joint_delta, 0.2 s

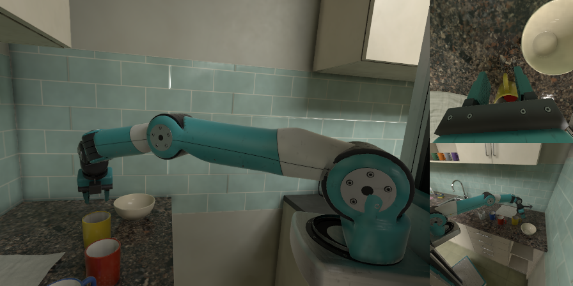R joints 15 78 33 24 47 -159, 890 -366 127, 24 -35 -91, -83 -55 -1, 46. Torso joints 849. Camera 411 267 440, 14 -98 -16, -99 -15 5

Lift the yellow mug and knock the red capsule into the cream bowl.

R500511500496490506500
